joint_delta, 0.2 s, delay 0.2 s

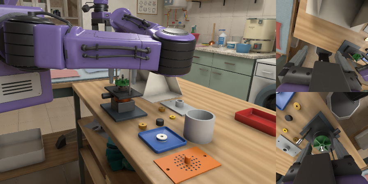R joints 85 44 104 120 -44 -126 -106, 408 -118 128, 0 0 -100, -72 70 0, 74. L joints 155 19 34 94 -3 -89 62, 490 145 259, 0 0 -100, 0 -100 0, 94. Torso joints 671. Base. Camera -65 -711 328, 65 70 -31, 74 -68 2

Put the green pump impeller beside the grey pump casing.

R500501500502500500500471 B500500500
